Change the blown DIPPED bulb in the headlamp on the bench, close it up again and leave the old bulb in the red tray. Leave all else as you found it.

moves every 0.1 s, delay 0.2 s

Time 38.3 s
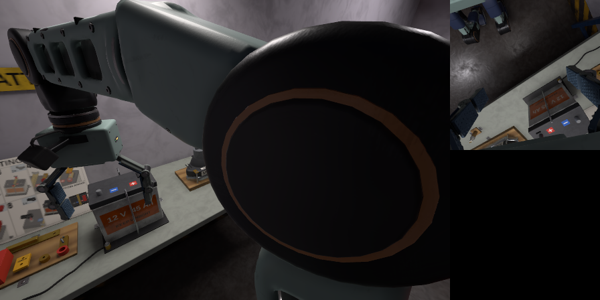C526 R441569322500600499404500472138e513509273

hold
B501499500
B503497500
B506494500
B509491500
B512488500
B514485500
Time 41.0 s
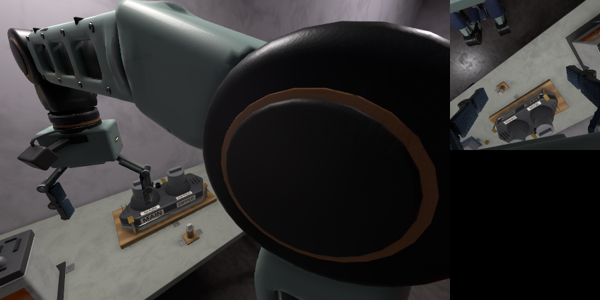C526 R441569322500600499404500472138e515509276

B534465499
B533466499
B530468500
B528470500
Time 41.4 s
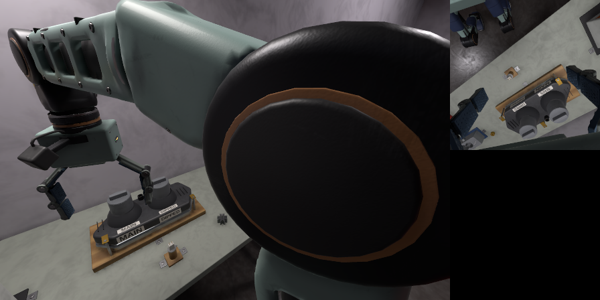C526 R441569322500600499404500472138e513509274

B527472499
B525474499
B522477500
B519480500
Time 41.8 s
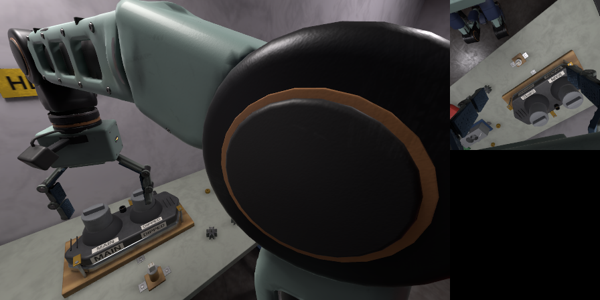C526 R441569322500600499404500472138e513509273

B517482500
B514485500
B512488500
B509491499
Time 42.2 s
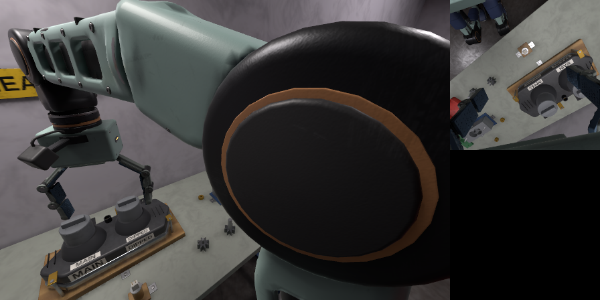C526 R441569322500600499404500472138e513509273

B506494500
B503497500
hold
hold
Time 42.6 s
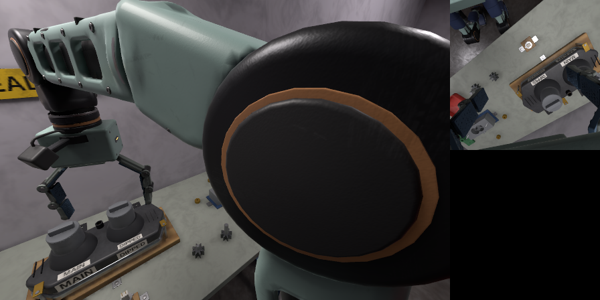C526 R441569322500600499404500472138e513509273

R493502510500505500460
R485505522500511500460
R477508532500519500460
R474509536500527500460
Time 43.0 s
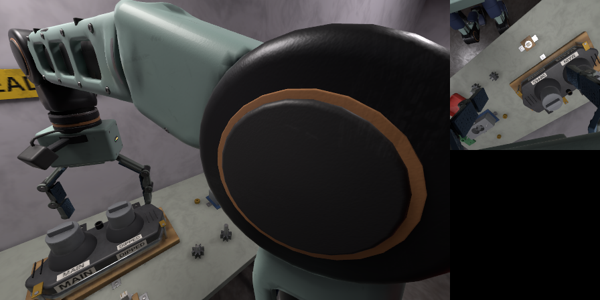C526 R440569323500600500403500475136e512509275

R472510538500533500460
R472512539501537501460
R475513535501538501460
R478513530501537501468
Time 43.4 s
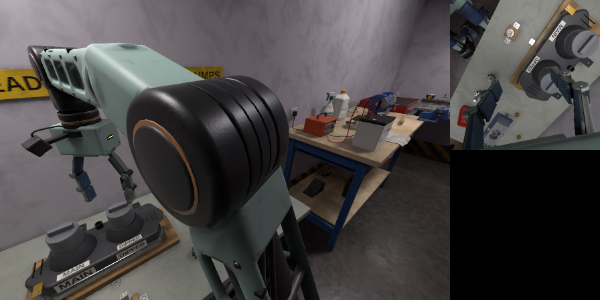C526 R429572338501600499401501513085e496515285

R482515526501535501500
R486517519501531501500
R492517511501522500500
R496515505501513500500
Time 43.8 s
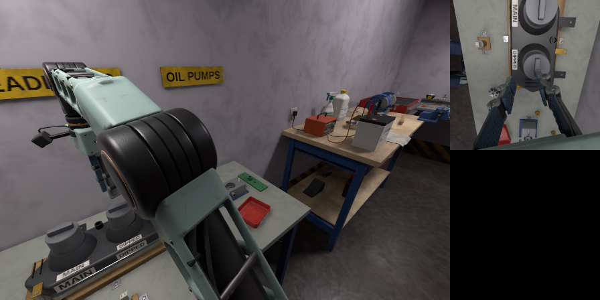C526 R420578350500600499419501558038e483523294

R498509501500506501500
hold
hold
R500500500
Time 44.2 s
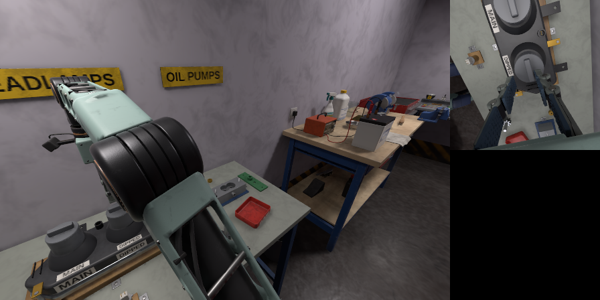C526 R417585355500600500439500580038e480526295

R500502501
R499511503
R497520505
R497523505
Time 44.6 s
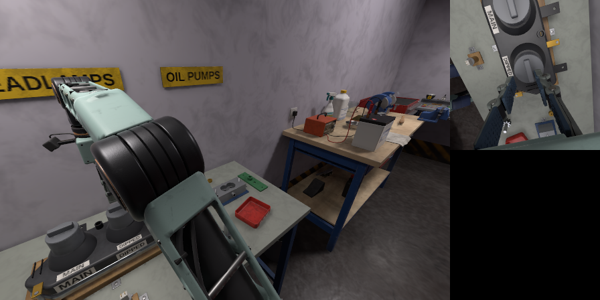C526 R417585355500600500439500580038e481526295

R498520503
R500515501
R500510500
R500505500
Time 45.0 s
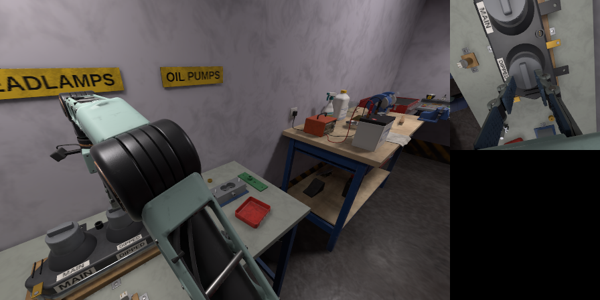C526 R416594357500600499439500580038e479527296

hold
hold
R500500500500500499462
hold
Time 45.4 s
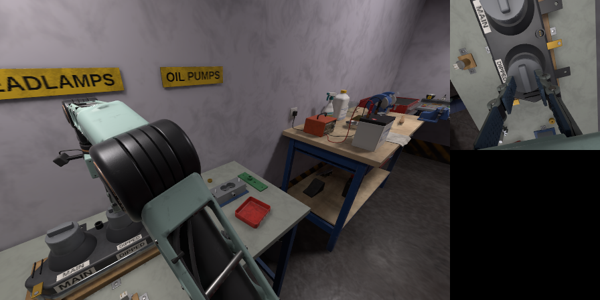C526 R416597357500600500439500580038e479527296

hold
hold
hold
hold
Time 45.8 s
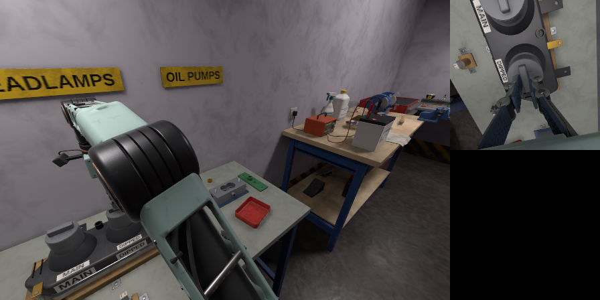C526 R416597357500600500439501579015e479527296

hold
hold
R500500500500491500500
R500500500500482500500
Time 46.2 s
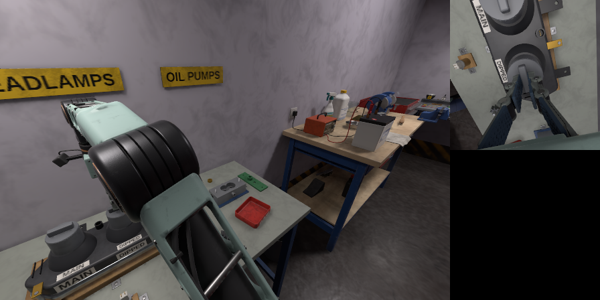C526 R416597357500600500439500580013e479527296

R500500500500471500500
R500500500500462500500
R500500500500456500500
R500500500500453500500
